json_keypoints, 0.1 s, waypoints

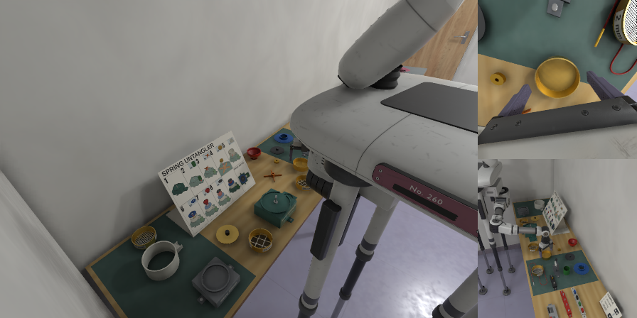R 622 -344 54, 1 0 -100, -71 -71 0, 110. Base. Camera -68 524 814, 68 -45 -57, -57 -82 -4
{"arm": {"points": [621.4, -344.3, 174.1, 668.2, -298.7, 54.4, 576.4, -390.3, 53.8]}, "base": [0.0, 0.0, 0.000]}

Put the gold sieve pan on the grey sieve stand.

{"arm": {"points": [621.1, -344.4, 166.6, 668.0, -298.5, 47.1, 576.6, -390.5, 46.2]}, "base": [0.1, -0.2, 0.000]}
